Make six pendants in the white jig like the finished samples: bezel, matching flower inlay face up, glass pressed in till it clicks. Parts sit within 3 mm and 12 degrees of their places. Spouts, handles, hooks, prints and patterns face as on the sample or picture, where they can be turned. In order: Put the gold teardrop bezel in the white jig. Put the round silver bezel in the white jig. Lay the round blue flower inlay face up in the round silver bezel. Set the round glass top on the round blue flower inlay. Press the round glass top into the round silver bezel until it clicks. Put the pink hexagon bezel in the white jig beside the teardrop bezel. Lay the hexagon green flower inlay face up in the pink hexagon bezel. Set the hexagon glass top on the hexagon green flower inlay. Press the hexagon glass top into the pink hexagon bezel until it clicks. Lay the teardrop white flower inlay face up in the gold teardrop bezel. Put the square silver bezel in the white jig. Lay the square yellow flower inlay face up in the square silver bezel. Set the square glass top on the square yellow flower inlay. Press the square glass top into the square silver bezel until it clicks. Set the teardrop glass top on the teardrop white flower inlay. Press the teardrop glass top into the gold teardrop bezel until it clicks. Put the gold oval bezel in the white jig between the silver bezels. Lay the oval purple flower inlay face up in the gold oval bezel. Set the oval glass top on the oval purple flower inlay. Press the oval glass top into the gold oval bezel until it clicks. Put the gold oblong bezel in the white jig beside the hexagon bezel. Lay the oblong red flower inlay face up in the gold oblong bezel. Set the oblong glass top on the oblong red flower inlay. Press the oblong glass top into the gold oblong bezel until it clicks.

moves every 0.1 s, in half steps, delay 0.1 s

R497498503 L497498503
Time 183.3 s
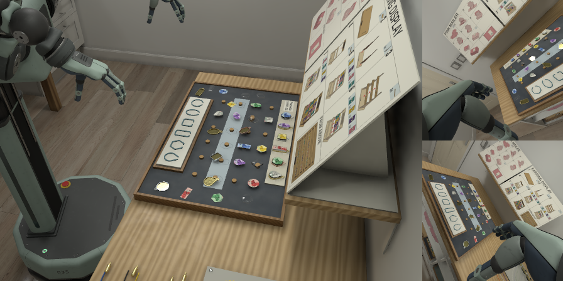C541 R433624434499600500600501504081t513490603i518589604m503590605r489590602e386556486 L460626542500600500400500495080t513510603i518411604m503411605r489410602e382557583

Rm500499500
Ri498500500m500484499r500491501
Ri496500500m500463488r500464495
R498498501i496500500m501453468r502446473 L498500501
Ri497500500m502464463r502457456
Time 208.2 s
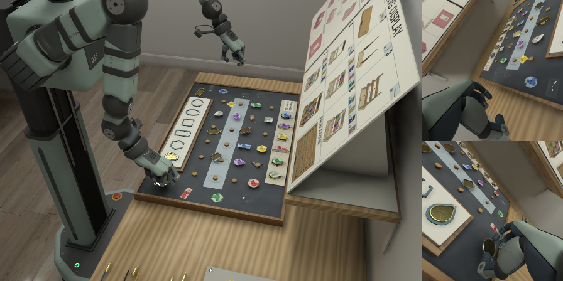C541 R462688431499600499595500468017t514519591i514559591m505538554r491535549e451572446 L513678562501600502420499560023t513485590i513436591m505463563r492466556e451594620

R511478561500448500500e483480483
R516486580502434499500e491490479
R518494589502428499500e494498477 L497498500
R517498591500424500500
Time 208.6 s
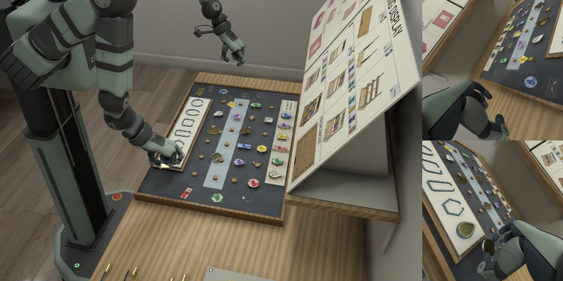C541 R465685446500600500600500510017t514519591i514559591m505538554r491535549e449569442 L513678562501600502420499560023t513485590i513436591m505463563r492466556e451594620

R517500591500424500500
R517498591500424500500
R517500591502424499500
R517500591502424499500
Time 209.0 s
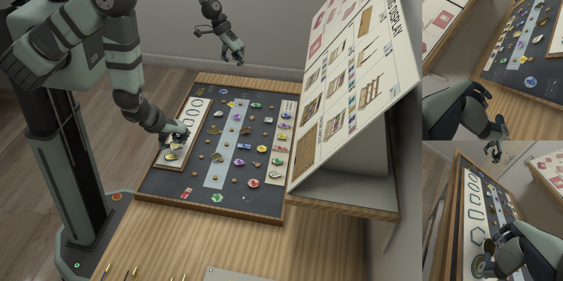C541 R470685465500600499580500560017t514519591i514559591m505538554r491535549e449569445 L513678562501600502420499560023t513485590i513436591m505463563r492466556e451595620

R516500590500424500500
R516498590500426500500e510510531
R516498590500426500500e511516514
R516498590501426502500e516524510
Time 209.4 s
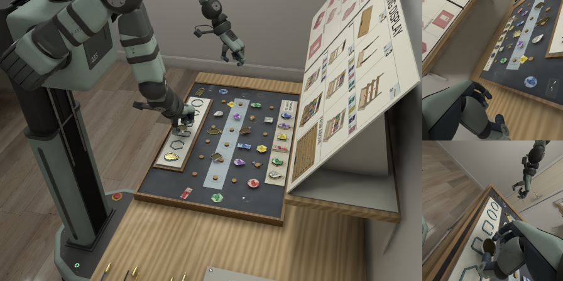C541 R474685485500600499537500593017t514519590i514559591m505538554r491535549e451571452 L513678562501600502420500560023t513485590i513436591m505463563r492466556e451594620

R516500590500426500500t501502499i500497499r500501499e519532511
R516500590500426500500t501503499i500496499m500500501e523540512
R517498591500426500500e526548523
R518500589500426500500t501504499i501495499e528556531
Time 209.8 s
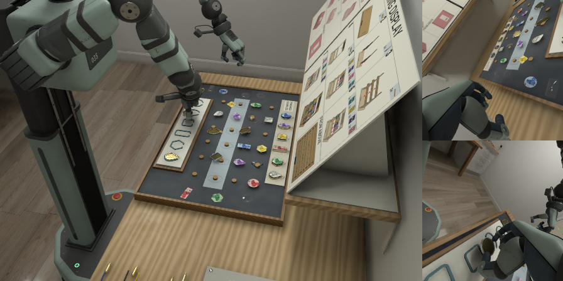C541 R478685503500600499484501599017t515519590i514559592m505538554r491536548e455579455 L513678562501600502420499560023t513485590i513436591m505463563r492466556e451594620

R516502587500428500500t500504499e527566537
R512506572500440500500e523566538
R507508551500458500500e515554531
R503508526502478499500
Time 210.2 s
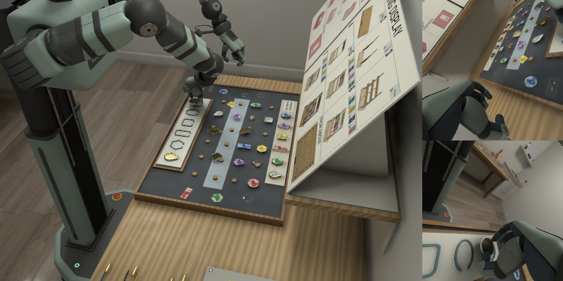C541 R482686519500600499445501583017t515519591i514559592m505538555r491536548e460591463 L513678562501600502420499560023t513485590i513436591m505463563r492466556e451594620

R499506508502492499500
hold
R497500497500500500500t500503499
Rt500502499i500497498r500499501
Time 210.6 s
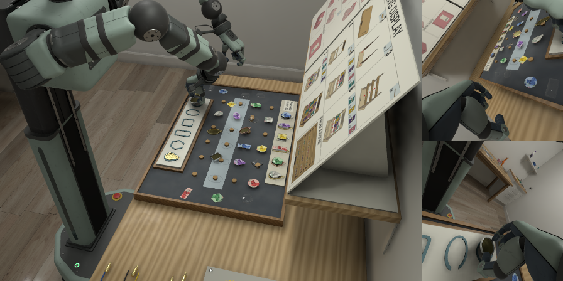C541 R482687520501600500442500581017t515519591i514559592m505538555r491536548e460593464 L513678562501600502420500560023t513485590i513436591m505463563r492466556e451594620

Rm500499501r500499502
Ri500497499m500499502
R499502498500502500500r500500502
R504508499501506502500
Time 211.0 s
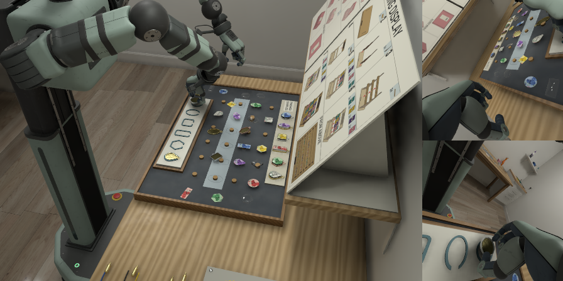C541 R482688520500600500442500581016t515519591i514559592m505537556r491535550e460593464 L513678562501600502420499560023t513485590i513436591m505463563r492466556e451594620

R508510501503510503500
R506510501
R501508502501504502500
hold
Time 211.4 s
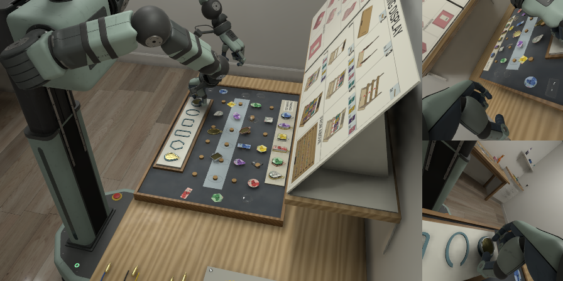C541 R484690520498600501446498584016t515519591i514559592m505537557r491535551e461596463 L513678562501600502420499560023t513485590i513436591m505463563r492466556e451594620

R497500500t500501500i500498499
Rt500501500i500499500
Rt500499500i500501500
hold
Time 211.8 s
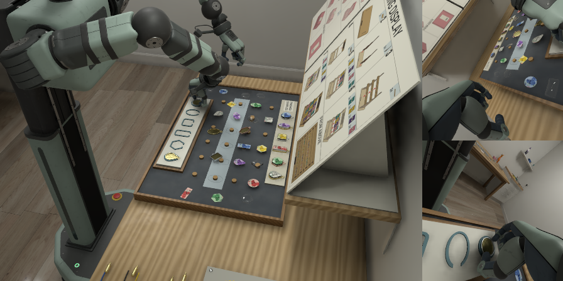C541 R484690521498600501446498584016t515519591i514559592m505537557r491535551e461596463 L513678562501600502420500560023t513485590i513436591m505463563r492466556e451594620

Rt500498500i500502500
Rt499498500i499503500m500500502r500499502
Rm500500504r500499503
Ri500502500m500500504r500499504
Rm500500503
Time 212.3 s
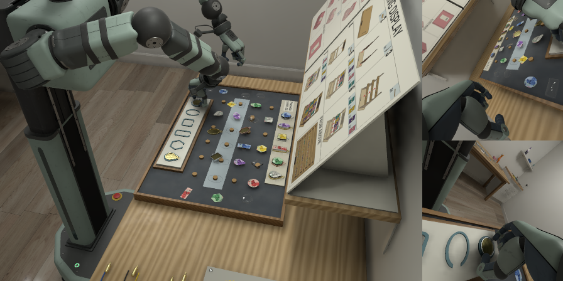C541 R484690521498600501446498584020t514517591i514562592m505536560r491534553e461596463 L513678562501600502420499560023t513485590i513436591m505463563r492466556e451594620

Rm500500502
hold
Rm500500501
hold
R497490497 L496498495499496498500
R497476497 L495500491499488498500
R497464490500502500500 L489504480500474500500i500501500
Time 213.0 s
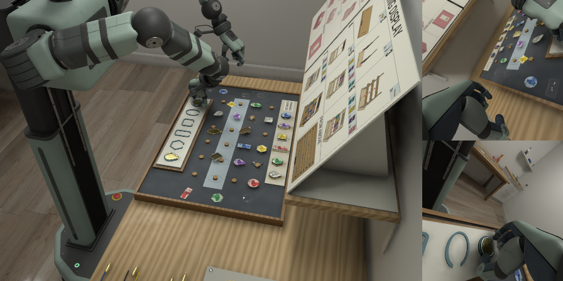C541 R484689520498600501446498584021t514516591i514563592m505536562r491534555e461595462 L513678561501600501419500559023t513485590i513436591m505463563r492466556e451594620

R495458478500506500500 L483508470500456500500t500495499i500505499m500500499r500500499
R494462451500514497500 L480512462500444500500t500499500i500501500r500500499
R492472417500524497500 L479514458500438500500t500496499i500504499
R491484397500530500500 L479514458500438500500t500501501i500499501r500500501e591458390
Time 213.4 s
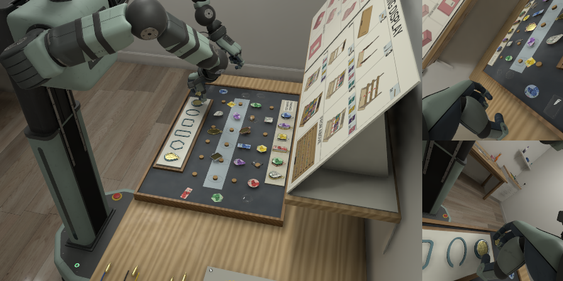C541 R483681514500600501452499588021t514516591i514563592m505536562r491534555e458585454 L510680556500600501405500530019t513483590i514439591m505463562r492466555e463586608

R491492394500532500500 L480512457499440498500t500501500r500500501e590468370
R489496398500532500500 L481512461499444498500m500500501
R489494398500532500500e473478419 L481514464499442498500i500499500
R488494394499532498500e466482417 L482516465499444498500
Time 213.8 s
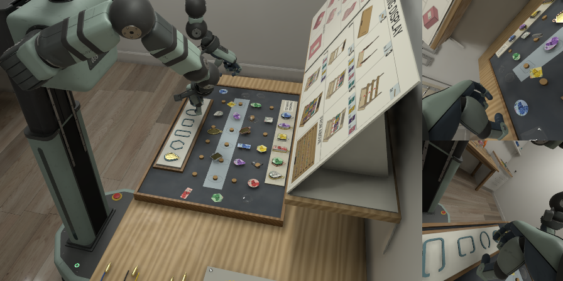C541 R481680492500600501474499596021t514516591i514563592m505536562r491534555e453579437 L507683548500600502401501490020t513483590i514438592m505463562r492466556e480581578

R489494388499532498500 L486516473499456498500
R489496385498534501500 L489514483500472500500
R490496389498534501500 L494508492
R491496399497530500500 L497506500500496500500
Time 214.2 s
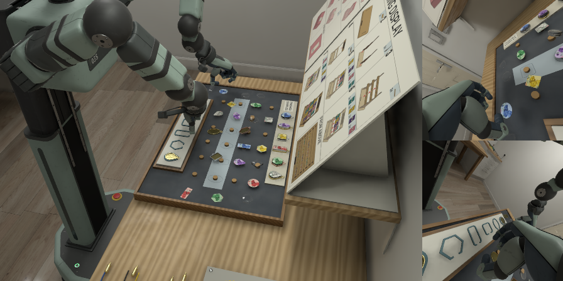C541 R479679469500600501497499600021t514516591i514563592m505536562r491534555e444575421 L505686543500600501407501463020t513483590i514438592m505463563r492466556e484583561

R492496427499522498500
R495498455500514500500
R499498480
hold
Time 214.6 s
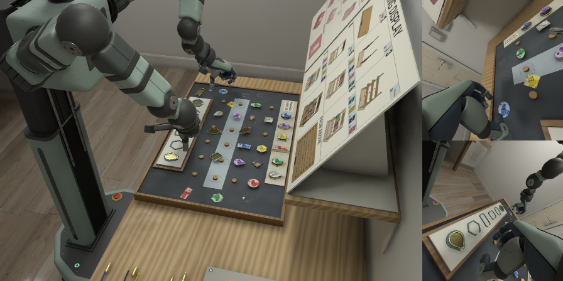C541 R478679455500600501512499599021t514516591i514563592m505536562r491534555e439574414 L505687543501600502407501463020t513483590i514438592m505463563r492466556e484583561

R498498501
L498498501
hold
hold
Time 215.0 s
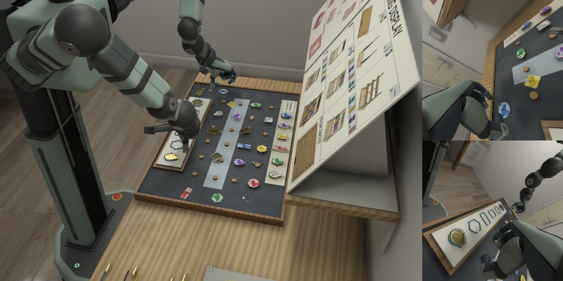C541 R478679455500600500512500599021t514516591i514563592m505536562r491534555e439574414 L505687543501600501407501463020t513483590i514438592m505463563r492466556e484583561

hold
R500498503 L498500501
hold
hold
hold
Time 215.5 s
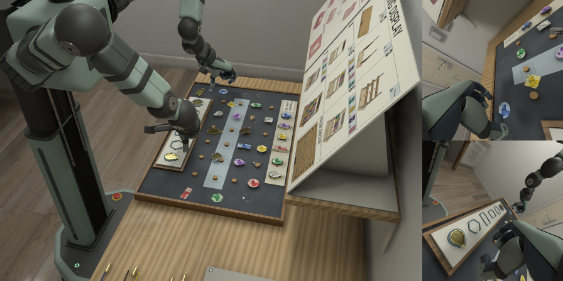C541 R478679455500600500512500599021t514516591i514563592m505536562r491534555e439574415 L505687543501600501407501463020t513483590i514438592m505463563r492466556e484583561

L497514503
L497528503
R498500501 L498532501498500501500
L500526500
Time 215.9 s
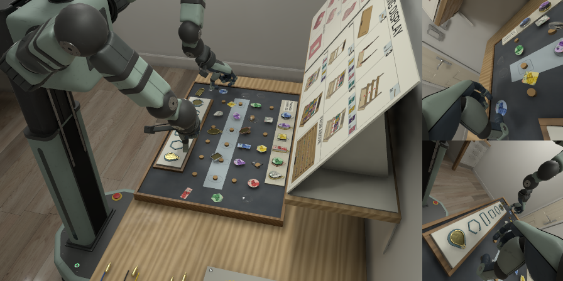C541 R478679455500600500512500599021t514516591i514563592m505536562r491534555e439574415 L505692543500600501407501463020t513483590i514438592m505463563r492466556e486587560

L498518501
L496512501
hold
hold
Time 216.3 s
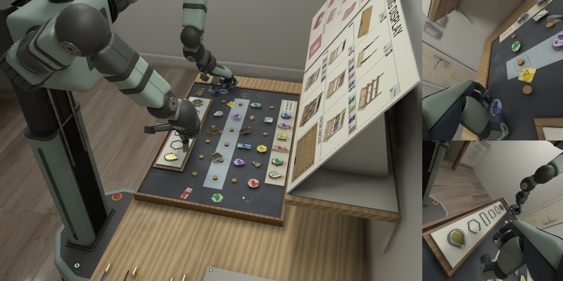C541 R478679455500600500512500599021t514516591i514563592m505536562r491534555e439574415 L505694543500600501407501463020t513483590i514437591m505463563r492466556e487589560

Lt501499501i500501501
Lt501496501i500504501
hold
Lt500499499i500501500m500500499
Lt500497499i500504499m500500497r500500498
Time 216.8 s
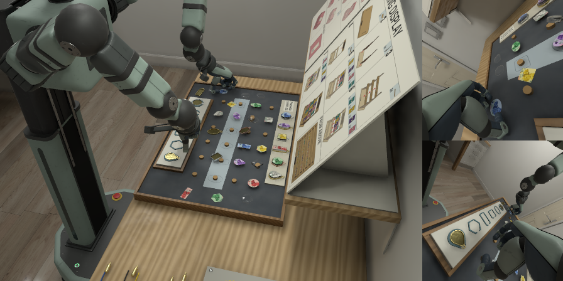C541 R478679455500600500512500599021t514516591i514563592m505536562r491534555e439574415 L505694543501600501407501463017t514481591i514439591m505463563r492466556e487589560

hold
Lm500500497r500500497
Lm500500497
Lt500498500i500502500r500500498
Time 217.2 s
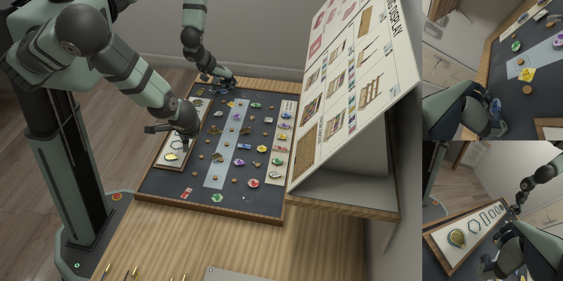C541 R478679455500600500512500599021t514516591i514563592m505536562r491534555e439574415 L505694543500600501407501463014t514479590i514441590m505463559r492466553e487589560

Lm500500497r500500498
Li500503500r500500498
Lt500498499m500500498r500500498
Lr500499498
hold
L497500500
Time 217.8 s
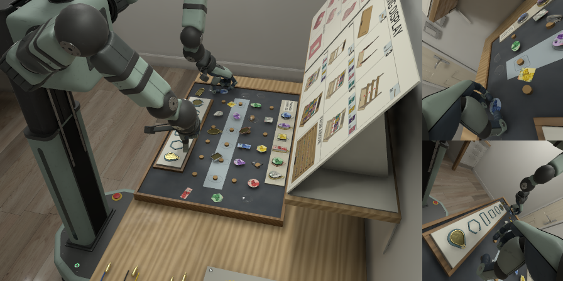C541 R478679455500600500512500599021t514516591i514563592m505536562r491534555e439574415 L505694543500600501407501463014t514479590i514441590m505463555r492465549e487589560

L497498500
L497496500
L497496500
L498494501
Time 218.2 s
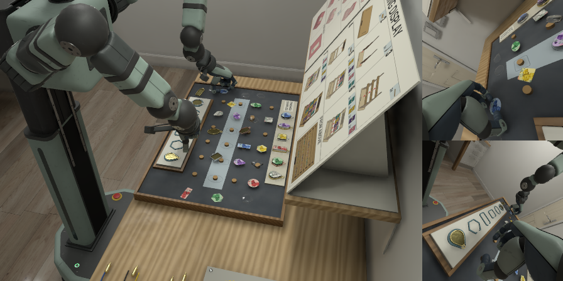C541 R478679455500600500512500599021t514516591i514563592m505536562r491534555e439574415 L505694543500600501407500463014t514479590i514441591m505463555r492465549e486588560

L498490501t500498500
L498480501m500500501r500500501
L497472500500498500500
L493466498500490500500
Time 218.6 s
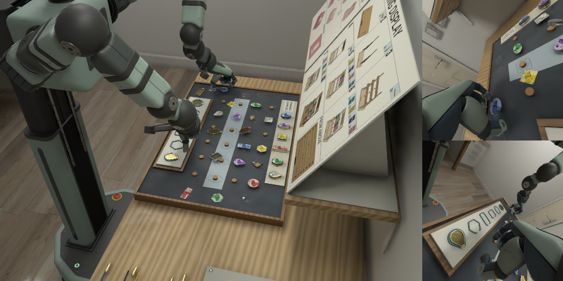C541 R478679455500600500512500599021t514516591i514563592m505536562r491534555e439574415 L505690543500600501407500462014t514479590i514442591m505463556r492465550e485585561

L489466493500480500500
L485474484500462500500
L478484479500444500500e490488418
L474492477502434499500e490494411
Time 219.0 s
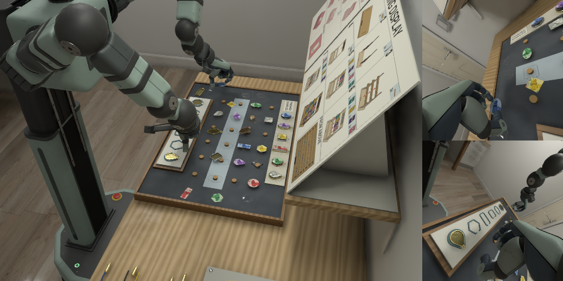C541 R478679455500600500512500599021t514516591i514563592m505536562r491534555e439574415 L502685540500600500420500440014t514479590i514442591m505463556r492465550e483581551

L473496476502430499500e485492417
L473500476500428500500e487500436
L474500477500428500500e485502443
L472500479500430500500e491508461
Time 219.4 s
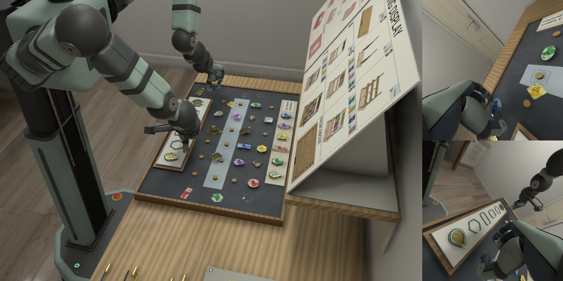C541 R478679455500600500512500599021t514516591i514563592m505536562r491534555e439574415 L497685535500600500459501409014t514479590i514442591m505463556r492465550e480580537

L472500479500430500500
L472500479500430500500e502516483
L474500477500428500500e500512484
L474498477500430500500
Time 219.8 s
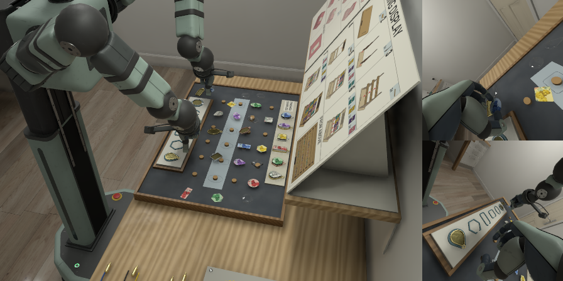C541 R478679455500600500512500599021t514516591i514563592m505536562r491534555e439574415 L492685530501600501509500400014t514479590i514442591m505463556r492465550e480583532

L473498476500430500500
L472500479500430500500
L474500480500430500500
L474502480500432500500
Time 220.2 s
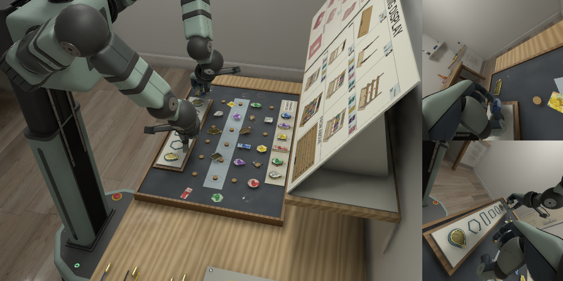C541 R478679455500600500512499599021t514516591i514563592m505536562r491534555e439574415 L486685525501600501556500417014t514479590i514442591m505463556r492465550e483587536

L475504479500436500500
L480508485500452500500
L488510492500468500500
L493508495
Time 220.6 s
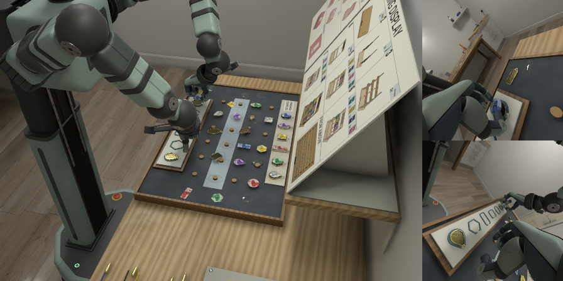C541 R478679455500600500512500599021t514516591i514563592m505536562r491534555e439574415 L483686521501600501582500442014t514479590i514442591m505463556r492465550e486592543

hold
L498502501
hold
hold
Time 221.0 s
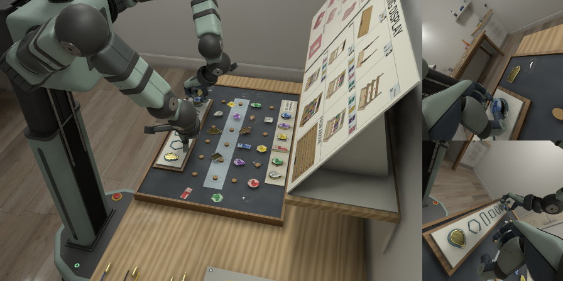C541 R478679455500600500512500599021t514516591i514563592m505536562r491534555e439574415 L483687521500600501583500444014t514479590i514442591m505463556r492465550e487593543

L497498503
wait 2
L500504500
L499508498
hold
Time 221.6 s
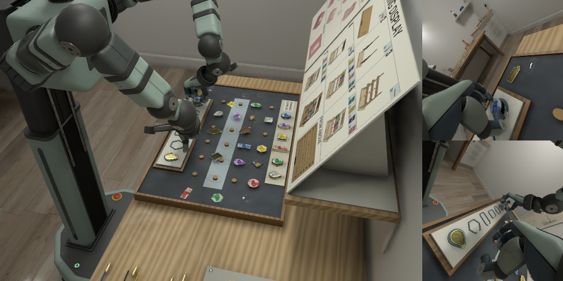C541 R478679455500600500512500599021t514516591i514563592m505536562r491534555e439574415 L483688521500600501583500444014t514479590i514442591m505463556r492465550e487594543

L498504501
hold
hold
hold
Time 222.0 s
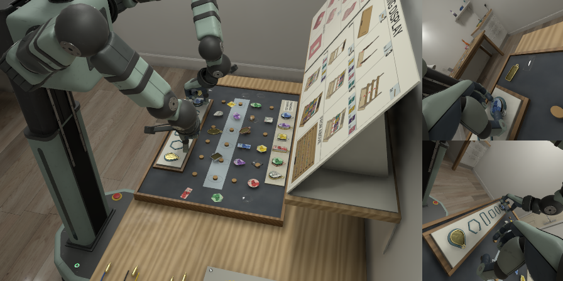C541 R478679455500600500512500599021t514516591i514563592m505536562r491534555e439574415 L483689521500600501583500443014t514479590i514442591m505463556r492465550e487594542

hold
hold
L497500503
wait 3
Lt500499500i500501500
Lt500499500i500501500
Lt500501500i500499500
hold
Lt500502500i500498500
Lt500504500i500497500m500500503r500501502
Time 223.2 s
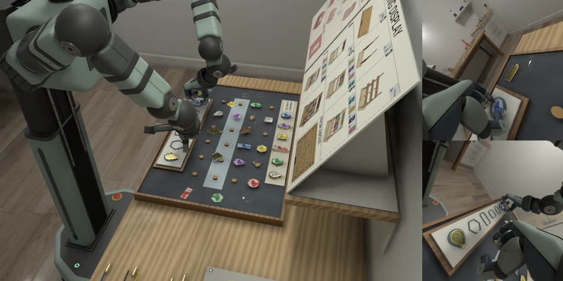C541 R478679455500600500512500599021t514516591i514563592m505536562r491534555e439574415 L483689521500600501583500444015t514480590i514441591m505463556r492465550e487594542

Lm500500504r500501504
Lm500500505r500501504
Lr500500503
hold
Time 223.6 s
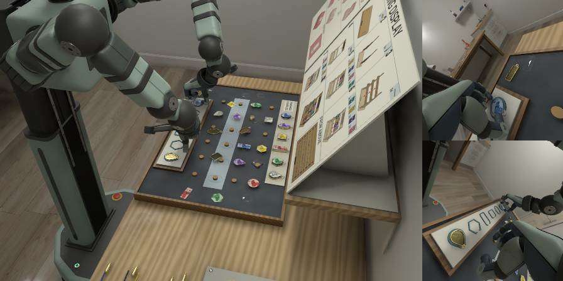C541 R478679455500600500512500599021t514516591i514563592m505536562r491534555e439574415 L483689521500600501583500443019t514483590i514438591m505464561r492466554e487594542

Lm500500501r500500501
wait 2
R496498498499502498500 L505488503500508500500
R495498491 L515478509499520498500t500502500i499498500
R491498479 L528478513497538500500
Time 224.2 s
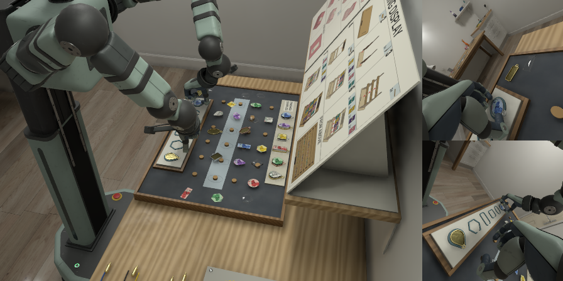C541 R478679455501600500512500599021t514516591i514563592m505536562r491534555e438574414 L484688521500600501580500440020t514483590i514438591m505464562r492466555e486592541

R490500472 L538486515497556500500
R493500475 L548492518499566498500
R495498484 L551496518499570498500
R497498493 L552500520499572498500
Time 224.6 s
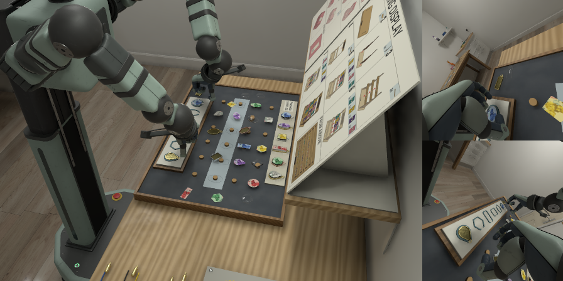C541 R477679450501600500512500599021t514516591i514563592m505536562r491534555e437574412 L492685524501600500551499414022t514485590i513436591m505464562r492466555e481587532

L550500521497572500500
L550500524498572501500
R498498504 L550500521498570501500
L549500519497570500500
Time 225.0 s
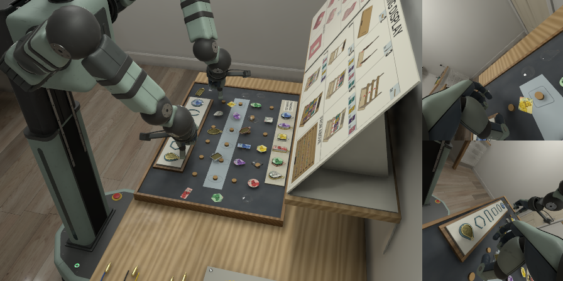C541 R477679449501600500512500599021t514516591i514563592m505536562r491534555e436574412 L503685528499600498501498400022t514485590i513436591m505464562r492466555e478583529

L552498520497572500500
L552498520497572500500
L550500521499570498500
L549504519499568498500
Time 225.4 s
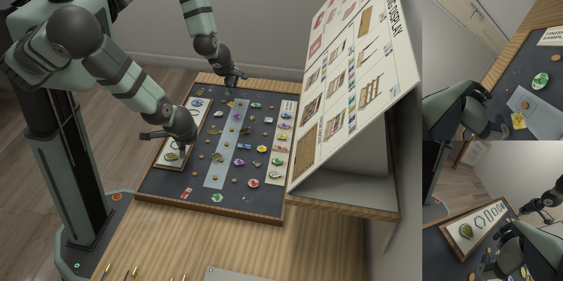C541 R477679449501600500512500599021t514516591i514563592m505536562r491534555e436574412 L514685532498600498452497412022t514485590i513436591m505464562r492466555e477578532

L546508519498564501500
L535508515498548501500
L522506511500532500500
L508502504
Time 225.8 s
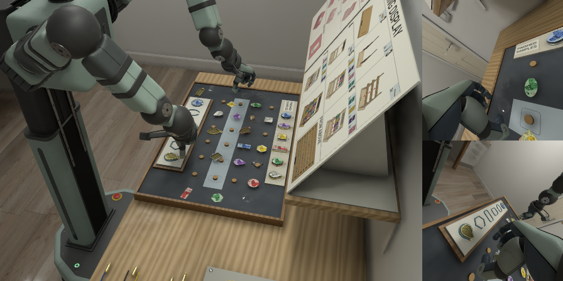C541 R477679449501600500512500599021t514516591i514563592m505536562r491534555e436574412 L523687535497600498422496438022t514485590i513436591m505464562r492466555e479577537

L501500502
hold
L498500501500500500500
hold
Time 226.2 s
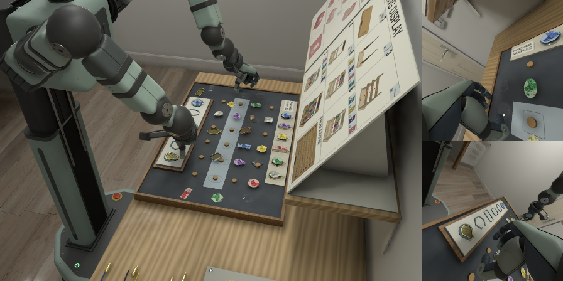C541 R477679449501600500512500599021t514516591i514563592m505536562r491534555e436574412 L524687535497600499420497441022t514485590i513436591m505464562r492466555e479578537

L498502501
L496514501499502498500
L494526499
L494530499
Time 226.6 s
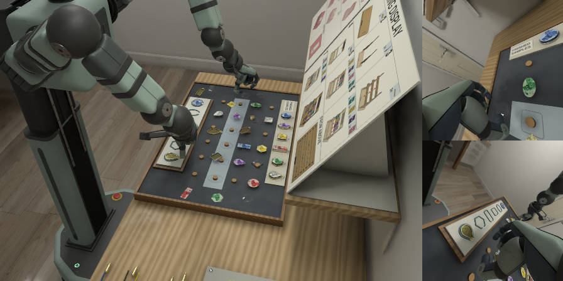C541 R477679449501600500512500599021t514516591i514563592m505536562r491534555e436574412 L524690535497600499419497442022t514485590i513436591m505464562r492466555e480580537

L499526498
L498518501
L498510501
hold
